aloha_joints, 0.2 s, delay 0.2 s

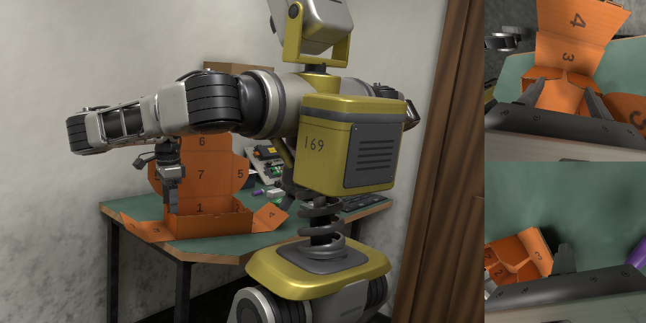R joints 79 70 -115 106 -89 33 -129, 396 -270 823, 20 39 -90, -33 -84 -44, 0. L joints 70 30 -84 90 -104 81 -41, 457 94 879, -1 -10 -100, 98 -19 1, 76. Torso joints 450. Base. Camera -542 572 1257, 79 -57 -21, -57 -82 8
[1.216, 0.523, -1.467, 1.577, -1.818, 1.421, -0.716, 0.69, 1.372, 1.222, -2.015, 1.851, -1.549, 0.582, -2.246, 0.00, 0.450, 0.000, 0.000, 0.000]

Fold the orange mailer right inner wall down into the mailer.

[1.202, 0.516, -1.474, 1.556, -1.819, 1.409, -0.729, 0.69, 1.367, 1.197, -2.016, 1.854, -1.585, 0.569, -2.227, 0.00, 0.449, 0.000, 0.000, 0.000]
